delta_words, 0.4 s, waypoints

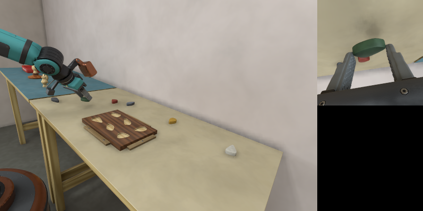R -332 265 771, 31 76 57, -88 -1 48, 49. Camera 327, 3 34 94, 100 -9 0

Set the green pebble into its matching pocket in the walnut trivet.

R right 128 down 1 near 66 tipnear 1 cw 20 close 3
